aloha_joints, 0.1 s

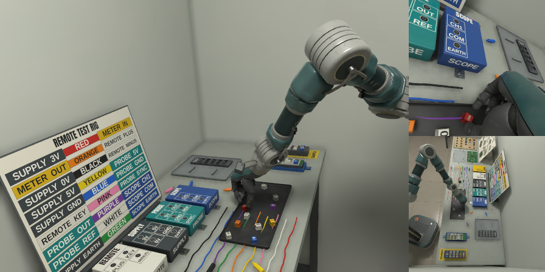R joints 120 5 135 123 -1 -6 -103, 302 -502 34, 0 0 -100, -21 -98 0, 11, tips 15 28 125, 15 65 125, 6 43 74, -10 40 66, -22 39 60. Torso joints 631. Base. Camera 1039 26 561, -70 -64 -32, -64 76 -10
[2.087, 0.082, 2.349, 2.144, -0.021, -0.104, -1.794, 0.12, 0.015, 0.028, 0.125, 0.015, 0.065, 0.125, 0.006, 0.043, 0.074, -0.010, 0.040, 0.066, -0.022, 0.039, 0.060, 0.631, 0.000, 0.000, 0.000]

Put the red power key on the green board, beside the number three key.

[2.057, 0.086, 2.360, 2.136, -0.012, -0.119, -1.782, 0.12, 0.015, 0.028, 0.125, 0.015, 0.065, 0.125, 0.006, 0.043, 0.074, -0.010, 0.040, 0.066, -0.021, 0.040, 0.059, 0.631, 0.000, 0.000, 0.000]
